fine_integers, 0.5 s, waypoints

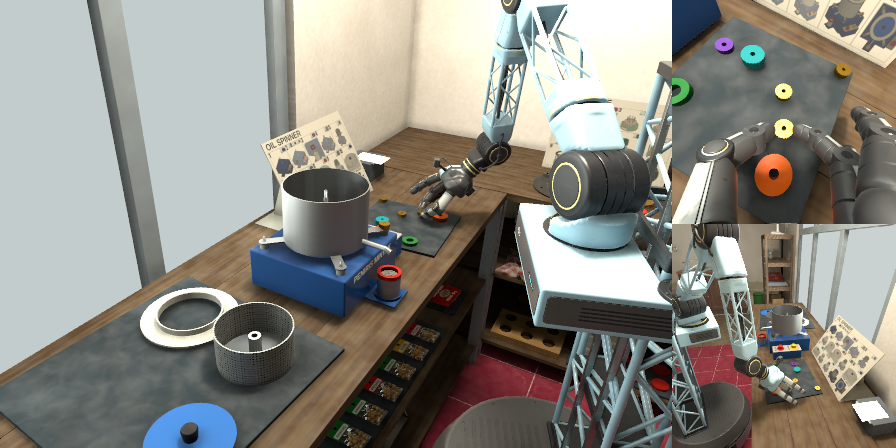R 386 -487 37, 64 6 -77, 16 -99 6, 22, tips 0 -24 176, 30 96 176, 0 21 178, -30 96 176. Base. Camera 375 1023 755, 17 -87 -46, -98 -20 1
38596,-48735,3705,29387,2626,10734,2184,0,-2399,17555,3034,9564,17584,0,2115,17764,-3034,9602,17574,0,0,0

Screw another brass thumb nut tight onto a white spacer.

38629,-48657,3288,29392,2624,10736,627,0,-1957,17423,3034,9720,17509,0,1226,17466,-3034,9707,17501,-3,-3,2
